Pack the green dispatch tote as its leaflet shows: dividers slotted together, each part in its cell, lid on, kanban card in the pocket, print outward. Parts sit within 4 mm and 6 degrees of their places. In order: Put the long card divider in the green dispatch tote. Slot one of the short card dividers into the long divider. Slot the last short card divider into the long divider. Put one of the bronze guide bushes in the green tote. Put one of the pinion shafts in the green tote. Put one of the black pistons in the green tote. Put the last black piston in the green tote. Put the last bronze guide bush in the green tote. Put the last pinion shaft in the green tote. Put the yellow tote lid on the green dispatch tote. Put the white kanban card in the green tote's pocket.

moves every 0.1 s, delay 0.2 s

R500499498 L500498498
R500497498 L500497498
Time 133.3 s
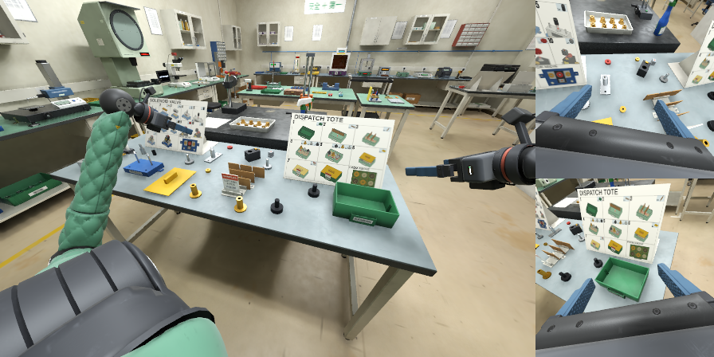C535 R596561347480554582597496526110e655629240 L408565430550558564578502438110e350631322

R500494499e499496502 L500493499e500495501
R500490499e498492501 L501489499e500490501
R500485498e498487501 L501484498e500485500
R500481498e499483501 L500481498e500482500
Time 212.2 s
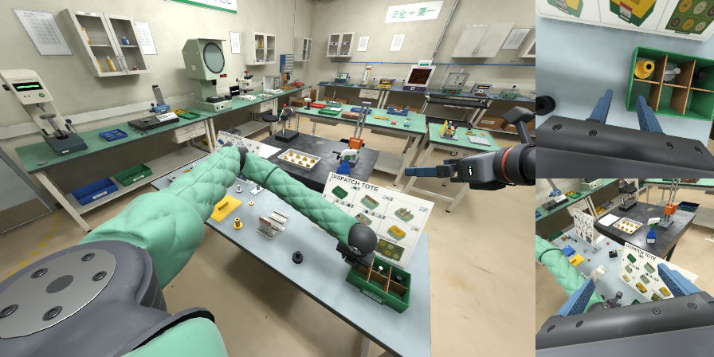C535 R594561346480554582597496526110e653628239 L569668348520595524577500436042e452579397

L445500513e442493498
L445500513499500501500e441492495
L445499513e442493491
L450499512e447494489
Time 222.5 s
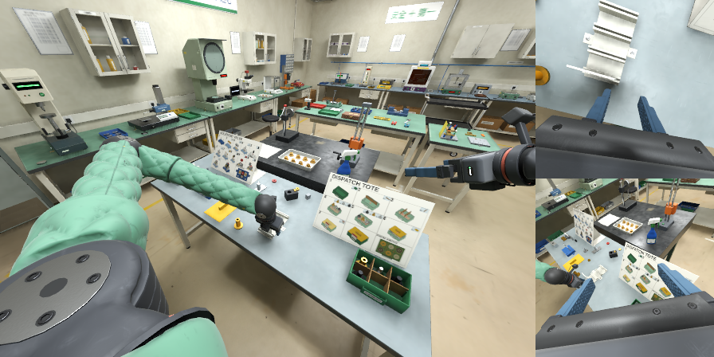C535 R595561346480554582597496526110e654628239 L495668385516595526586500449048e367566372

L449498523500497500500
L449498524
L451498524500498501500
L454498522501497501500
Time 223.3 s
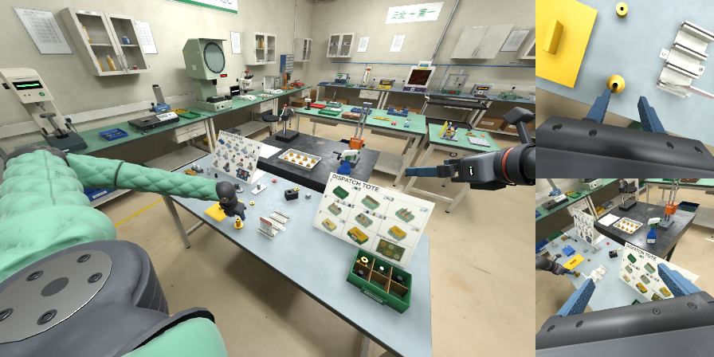C535 R596561346480554582597496526110e655628239 L456668405514595527589500454048e341562347

hold
hold
L500498498
hold
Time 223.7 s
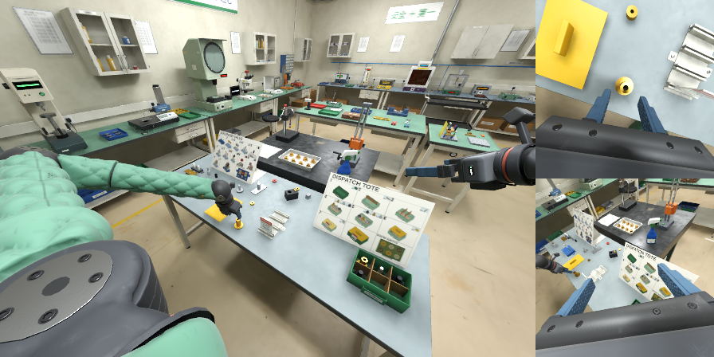C535 R596561347480554582597496526110e654628239 L454668406514595527589500455048e341562346

L500498498
L501498497
hold
L501498498
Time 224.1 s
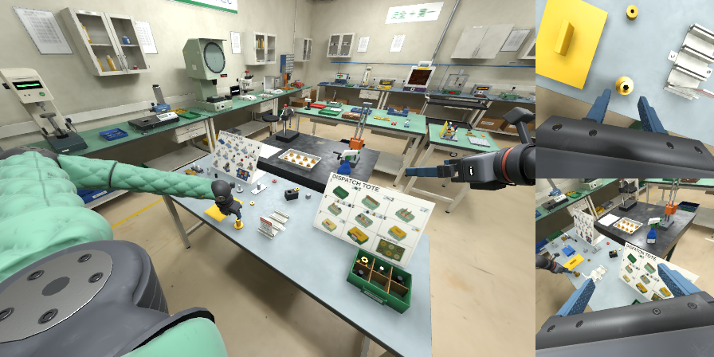C535 R596561346480554582597496526110e655628239 L454668406514595527589500455048e341562346

hold
hold
L502509502
L504520505
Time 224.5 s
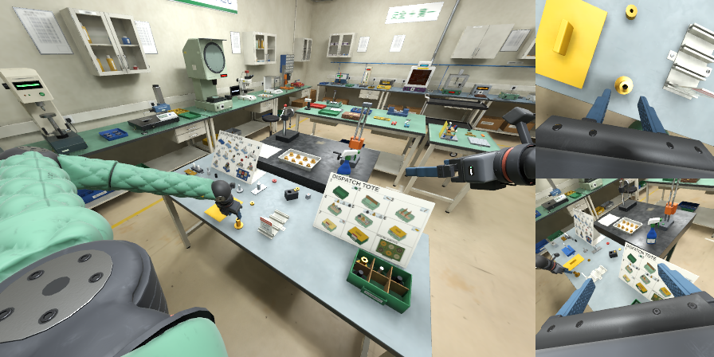C535 R596561346480554582597496526110e654628239 L454668406514595527589500455048e341562346

L505524506
L503520505
L502515504
L502510502e511502513
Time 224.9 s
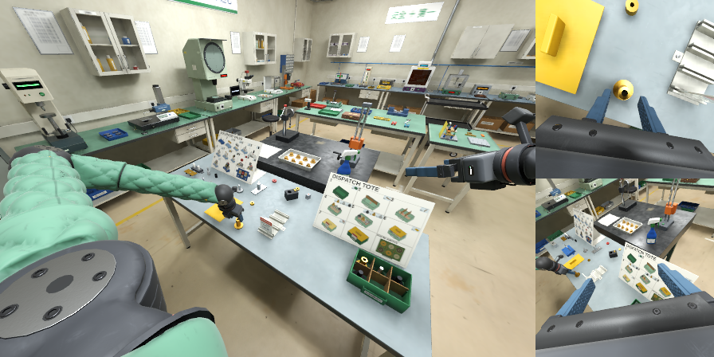C535 R596561347480554582597496526110e654628239 L455676408514595527589500455048e344563350

L501505500e510500511
hold
hold
L500499499500500500460
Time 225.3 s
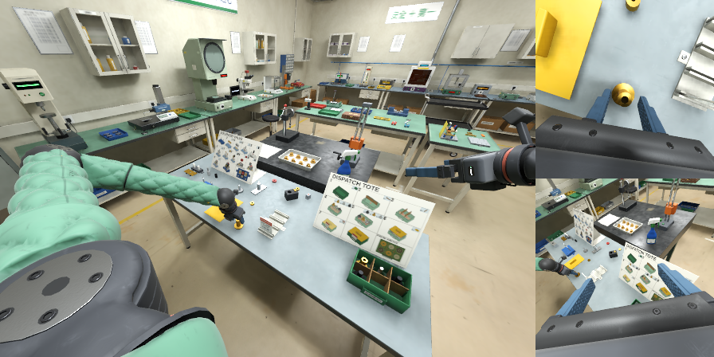C535 R595561346480554582597496526110e654629238 L456681409514595527589500455048e347564353

L500498499500500500460
L500498499500500500460
L500498498500500500477
L501495498
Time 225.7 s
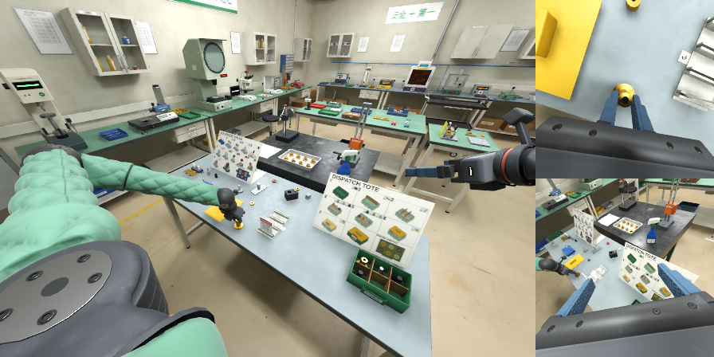C535 R596561346480554582597496526110e654629239 L456681409514595527589500455021e347564353

L501481498
L502465498
L509454492
L519450484501501500500
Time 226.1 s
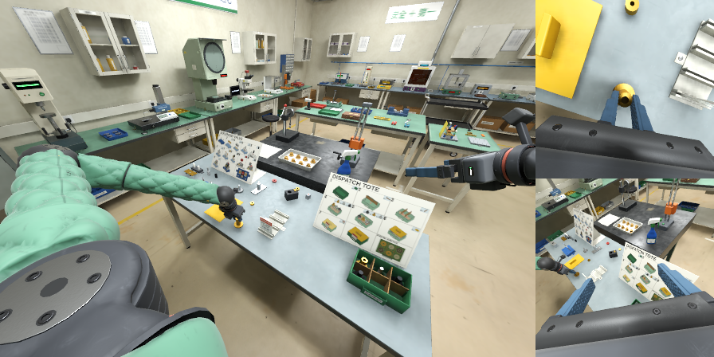C535 R595561346480554582597496526110e654628238 L456675409514595527589500455022e345563351

L531462475501502500500
L539477470500502500500
L545490466499502500500
L546495465500503500500e534502535
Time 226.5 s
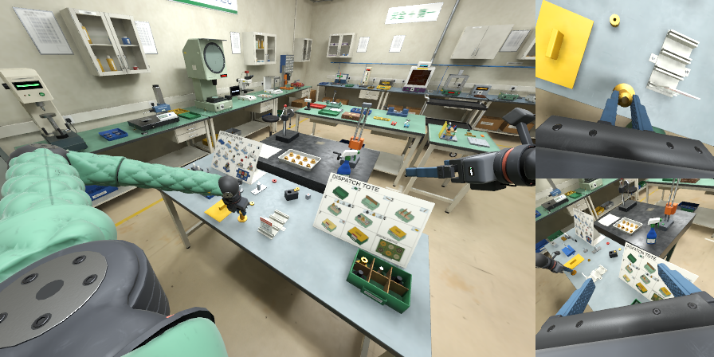C535 R596561346480554582597496526110e655629239 L466660402514595528589500454022e344562351

L546498464500503500500e538500537
L545497464
L545498463500502500500
L546498463500503500500
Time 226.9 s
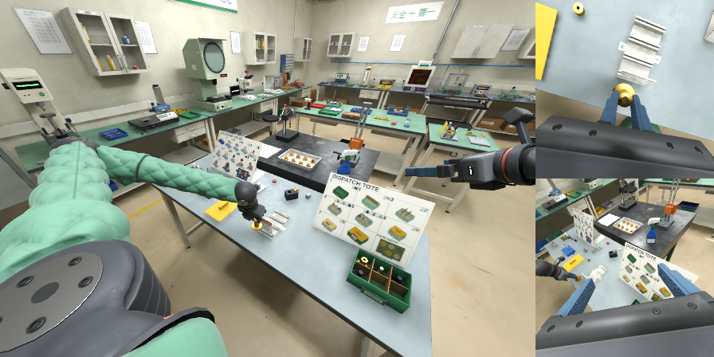C535 R595561346480554582597496526110e654628238 L487659386515595526587500451022e360563366

L547498465500503500500e554505537
L548498467500503499500e559504535
L548497468
L548498468500502500500
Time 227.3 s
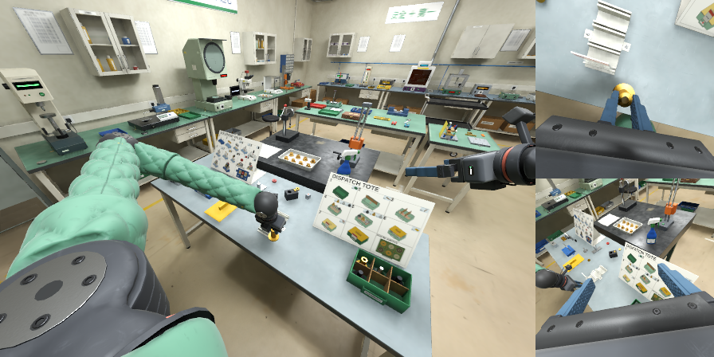C535 R595560346480554582597496526110e654628239 L506658372516595526585500447022e381565381

L550498469500503500500e567510527
L550498471500503500500e568509523
L551498472e569508520
L552498473500502500500e570509516
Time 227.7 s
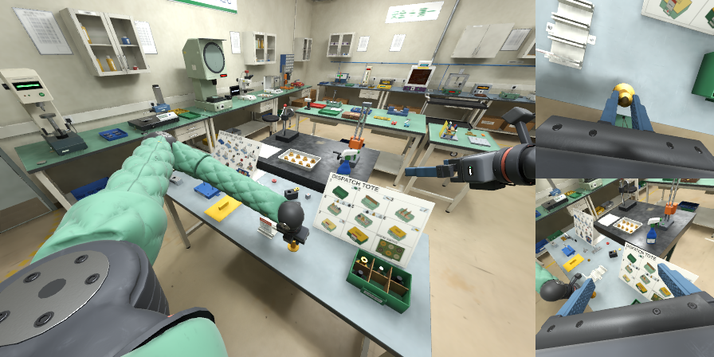C535 R595561346480554582597496526110e654628239 L524659361517595525583500445022e400568390

L553497475500503499500e569507511
L551498476500503499500e565507507
L552498477500502499500e567508503
L553497478500502500500e565507501
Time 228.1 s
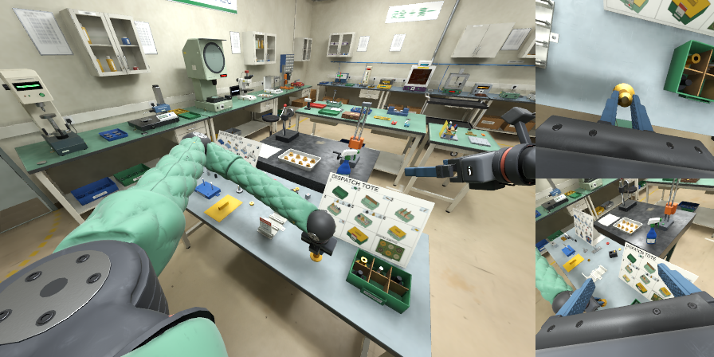C535 R595561346480554582597496526110e653628239 L546659351518595525581500442022e428572397

L553497479500503500500e564507497
L553498479e561509494
L553498479500502499500e558508492
L554498479500503499500e559506489
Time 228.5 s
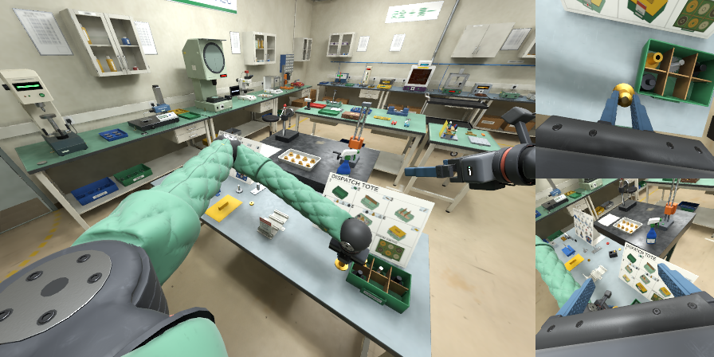C535 R594561346480554582597496526110e653628239 L568658342518595524579500439022e455574398

L551498480e554505488
L547499482500502500500
L534505486
L518510492501501499500
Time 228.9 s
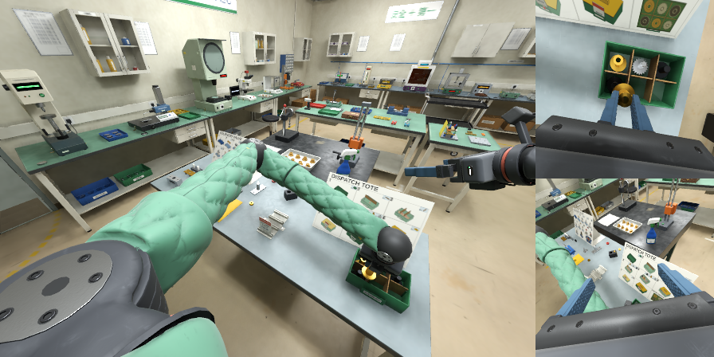C535 R594561346480554582597496526110e653628239 L590659334519595523578500437022e478576394

L505507497
hold
L498498500
hold
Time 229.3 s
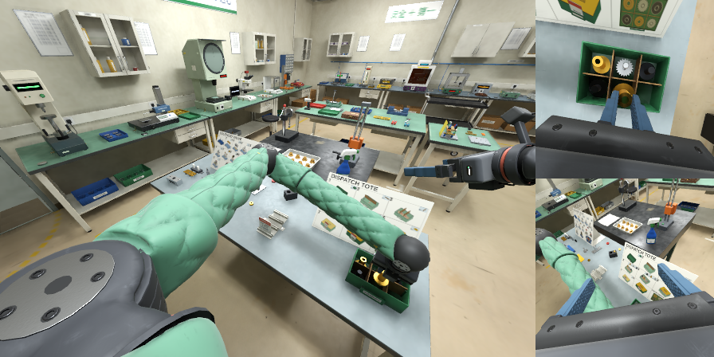C535 R594561346480554582597496526110e652628240 L597662331520595524577500436022e488579390

hold
hold
L498498500
L497499501
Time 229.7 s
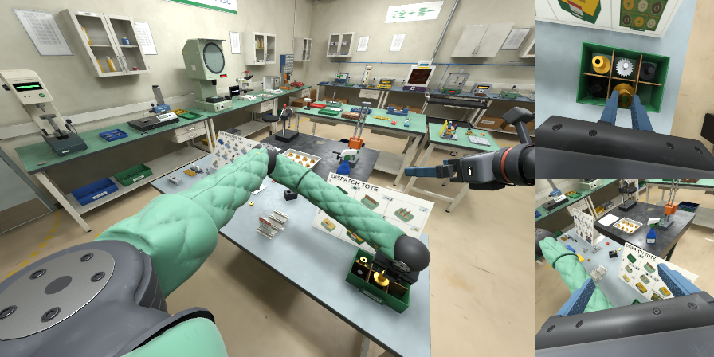C535 R594561346480554582597496526110e652628239 L598662331520595524577500436022e489579390

hold
hold
hold
hold
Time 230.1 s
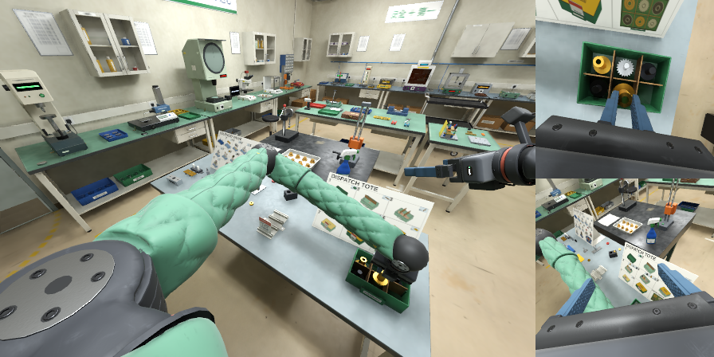C535 R594561346480554582597496526110e652628239 L597662331520595524577500436022e488579390

L499507500499500500500
L498516500498500500500
L498524500e500515497
L499525500e502516496
L499524499e504516495
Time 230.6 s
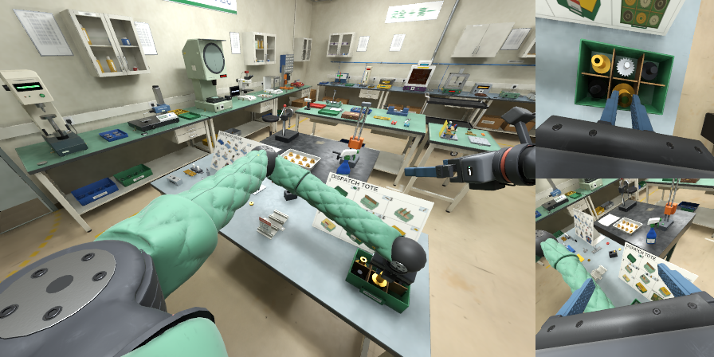C535 R594561346480554582597496526110e652628239 L597666332519596522577499436022e487582390

L498519499e501513497
L498514500
L499510500500500500510
L499505499500500500507
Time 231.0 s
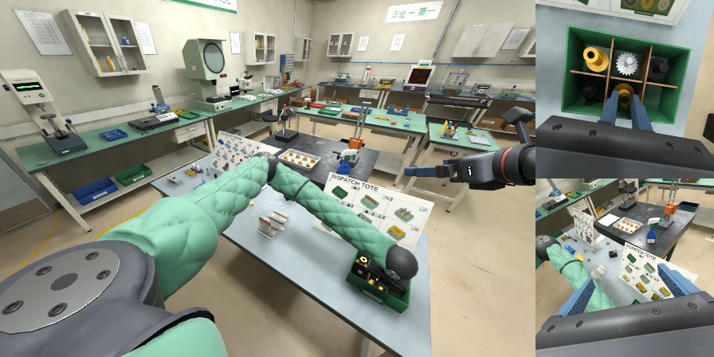C535 R594561346480554582597496526110e652628239 L597677332520596522577499436022e488588389

hold
hold
hold
hold
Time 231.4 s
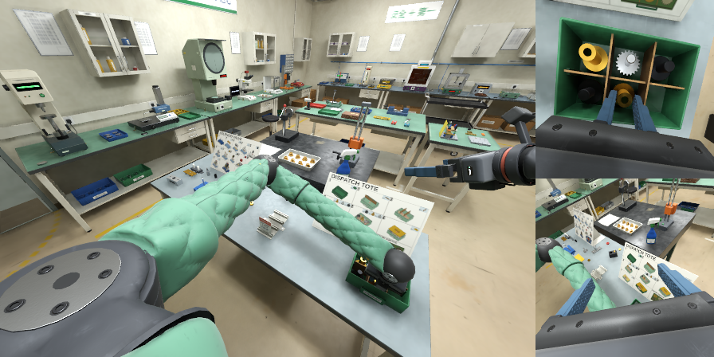C535 R594561346480554582597496526110e652628239 L597680332519596522577499436029e488589388

L498482500
L496467502500500500509
L487464512e484478510
L475474522500499500500e471479513
L466485532500498500500
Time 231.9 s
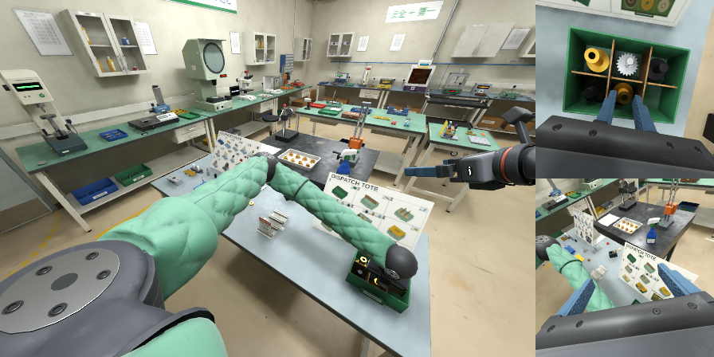C535 R594561346480554582597496526110e652628239 L597673332520596522577499436029e487586389

L460494537501498500500
L459499538501498500500e450496510
L459500538500498500500e450493508
L459500537500498500500e450492506
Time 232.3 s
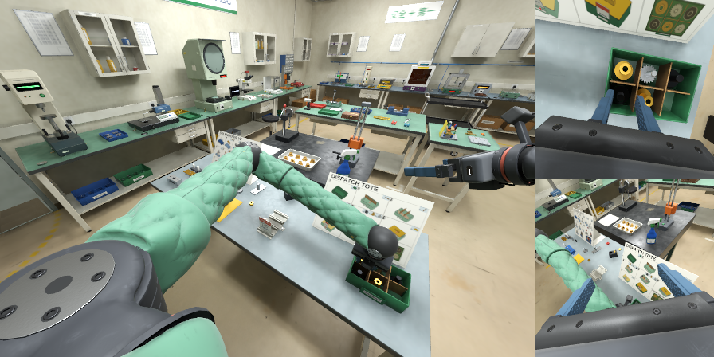C535 R594561346480554582597496526110e653628239 L582666346519595523578499438038e465578396

L458499539501498500500e448493504
L460499537501498500500e450494502
L459499539500497500500e449493500
L459500539e450493498
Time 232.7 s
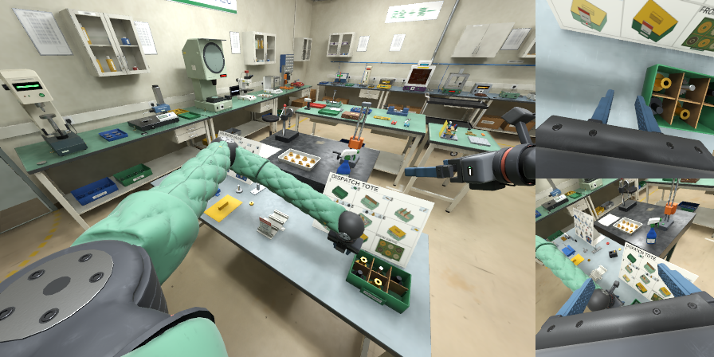C535 R594561346480554582597496526110e653628239 L568667360519595524580499440038e449575398

L459499539501498500500e451493496
L459499537501498500500e455494494
L460499537501498500500e458495492
L460500537500498500500e459495491
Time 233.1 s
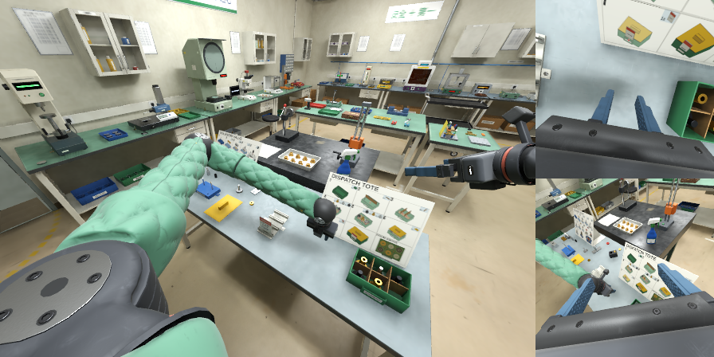C535 R594561346480554582597496526110e653628239 L551667377519595525582499442038e427572396

L460499538500498500500e460494490
L460499538501497500500e462496489
L460498537e467494489
L461499536501498500500
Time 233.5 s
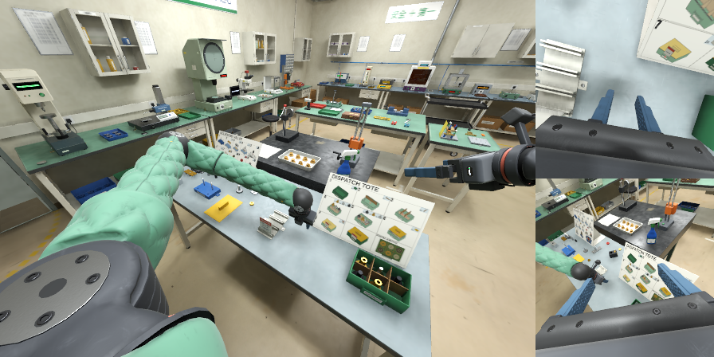C535 R595561346480554582597496526110e653628239 L534667393518595525583499445038e407569392

L460499538501498500500
L460498538501498500500
L460499537500498500500e475497488
L460499537500497500500e478495489
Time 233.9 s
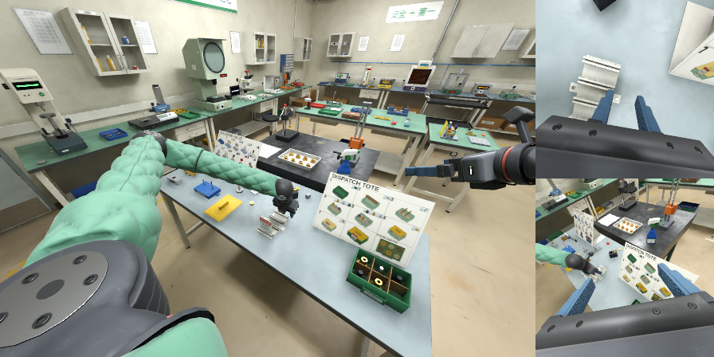C535 R595560346480554582597496526110e654628239 L517667409517595527585500447038e391566386

L460498538e482496490
L461499537501498500500e482497490
L460499538501498500500e485498491
L459499538501498500500
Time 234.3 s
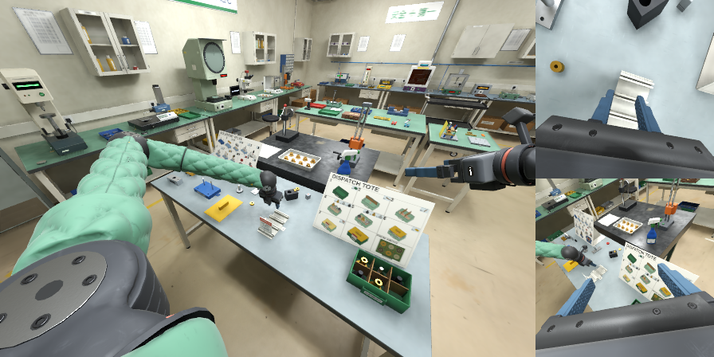C535 R595561346480554582597496526110e654628238 L499668427517595528587499450038e377564378

L460498537501498500500
L459499537501497500500
L461498537
L460498538501498500500e497499498
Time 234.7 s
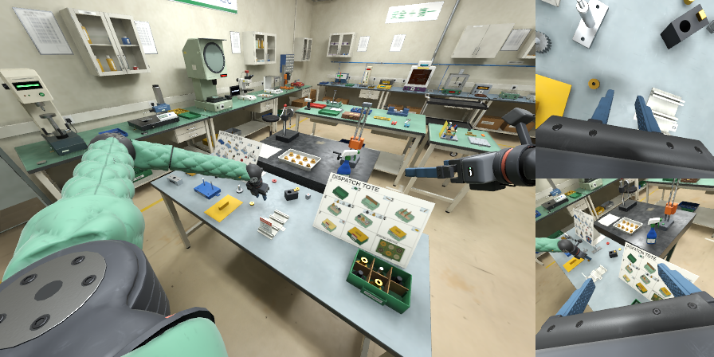C535 R595561346480554582597496526110e654628238 L484668441516594529588499452038e370564374

L460498537501498500500e498497499
L460498537501498500500
L461498536501498500500
L462498535501498500500
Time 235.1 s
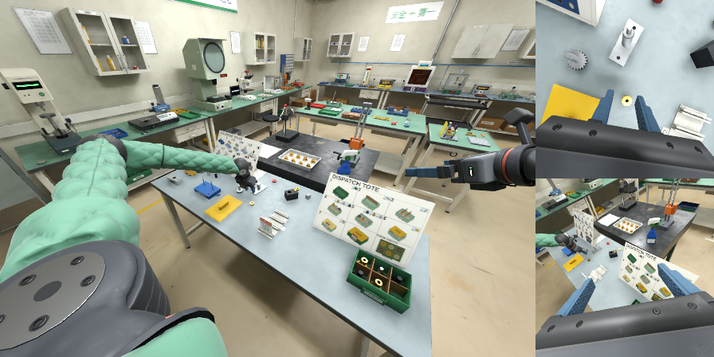C535 R595561346480554582597496526110e654628238 L467668458516594530589500455038e366563371

L464498533501497500500
L472498525
L480498518
L490498509
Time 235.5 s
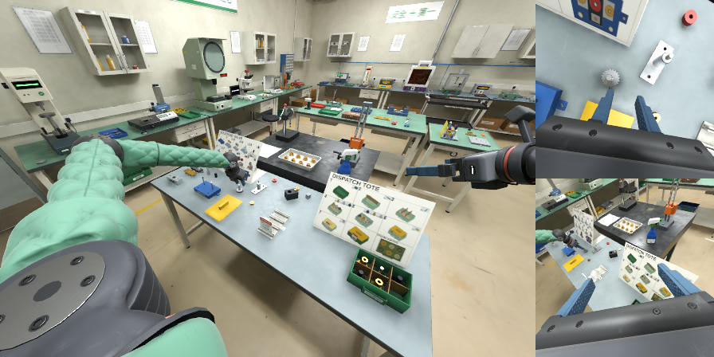C535 R595560346480554582597496526110e655628239 L451668473515594531591499458038e364563369

L497498502
hold
hold
hold
